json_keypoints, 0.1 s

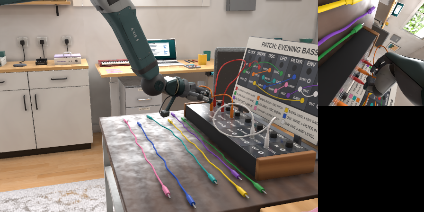R 790 -133 909, 66 -69 -29, 72 69 0, 6, tips 18 32 106, 18 62 108, 6 43 74. Camera -11 -821 1188, 61 75 -28, 77 -63 -1
{"arm": {"points": [711.1, -50.3, 944.3, 781.3, -142.0, 909.1, 799.7, -124.3, 909.2], "thumb": [17.8, 32.3, 106.4], "index": [18.1, 62.3, 107.9], "middle": [6.1, 43.3, 74.2]}}

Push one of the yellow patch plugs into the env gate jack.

{"arm": {"points": [709.4, -49.0, 951.3, 779.5, -140.8, 916.2, 798.2, -122.9, 916.2], "thumb": [17.7, 32.4, 106.3], "index": [18.4, 62.3, 108.1], "middle": [5.8, 43.6, 73.8]}}
